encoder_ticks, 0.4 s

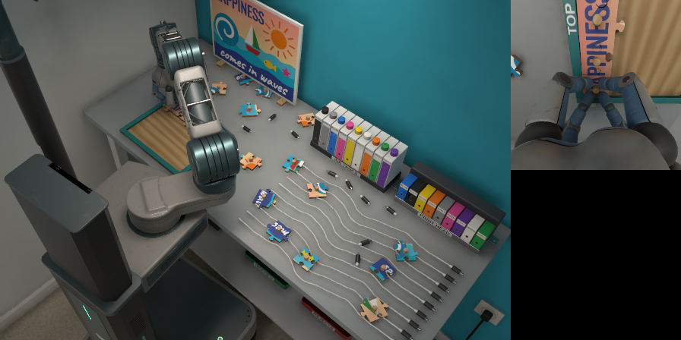R joints 35 -92 51 70 0 59 -72, 463 318 35, 0 0 -100, -63 78 0, 21, tips 0 -20 158, 20 0 157, 0 20 157, -18 0 157. Torso joints 563. Base. Camera -429 -682 1270, 51 37 -77, 60 -80 1
2445,999,2629,2842,2050,2721,1231,21,0,-20,158,20,0,157,0,20,157,-18,0,157,563,0,0,2048

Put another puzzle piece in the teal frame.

2479,993,2578,2870,2051,2743,1252,23,0,-21,158,21,0,157,0,21,157,-20,0,157,563,0,0,2048
